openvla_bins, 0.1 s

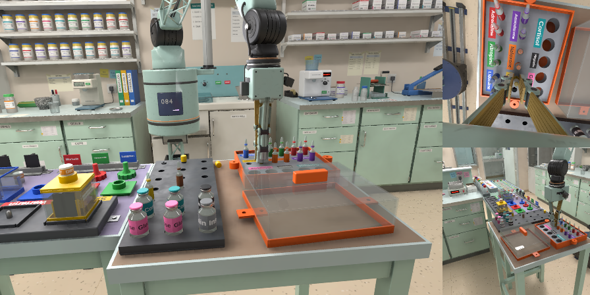R 117 18 801, 2 96 29, 8 29 -96, 15. Base. Camera 306, -3 -96 -29

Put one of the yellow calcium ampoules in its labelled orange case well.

128 128 128 128 128 128 39 128 128 128
